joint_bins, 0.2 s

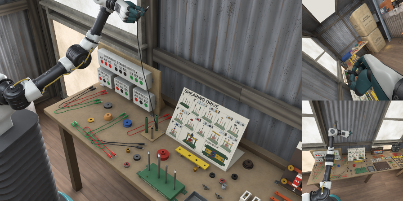R joints 104 25 46 -75 -88 110, 399 -642 779, 44 -86 -26, -89 -45 1, 2, tips 17 34 106, 19 57 108, 7 45 63, -10 43 56, -22 42 51. Torso joints 397. Base. Camera -761 -1228 1271, 73 35 -59, 44 -90 0

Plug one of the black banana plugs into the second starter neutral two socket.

128 128 128 128 128 128 0 128 128 128 128 128 128 128 128 128 128 128 128 128 128 128 128 147 170 124
